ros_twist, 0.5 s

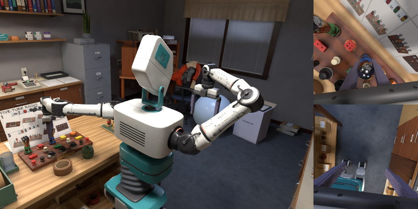R 341 -154 405, 0 0 -100, 0 -100 0, 128. L -121 751 95, 0 1 -100, 61 79 1, 40. Base. Camera -658 -615 884, 73 58 -37, 64 -77 5

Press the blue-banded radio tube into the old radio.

right_twist: {linear: {x: 0.000, y: 0.000, z: 0.000}, angular: {x: 0.00, y: 0.00, z: 0.00}}
right_gripper: {position: 0.128}
left_twist: {linear: {x: -0.001, y: 0.000, z: 0.019}, angular: {x: 0.00, y: 0.00, z: 0.00}}
left_gripper: {position: 0.001}
cmd_vel: {linear: {x: 0.000, y: 0.000}, angular: {z: 0.000}}
